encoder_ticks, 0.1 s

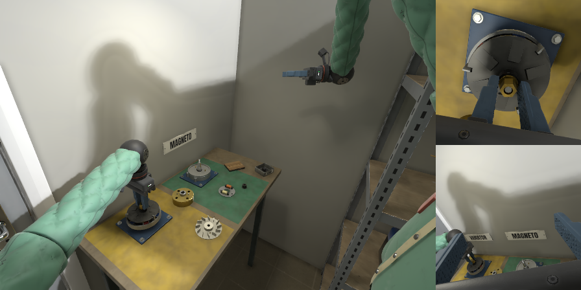R joints 146 -9 131 129 116 105 -133, 663 -411 518, 80 59 -7, 58 -80 -14, 110. L joints 68 42 -74 96 73 -92 -26, 819 207 90, 0 0 -100, 97 22 0, 25. Torso joints 743. Base. Camera 232 433 624, 62 -64 -44, -70 -71 4
3704,1944,3538,3519,3368,3243,538,110,2819,2520,1202,3136,2883,1004,1757,25,743,0,0,2048

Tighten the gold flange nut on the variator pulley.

3704,1944,3538,3519,3368,3243,538,110,2801,2517,1227,3136,2871,991,2077,25,743,0,0,2048
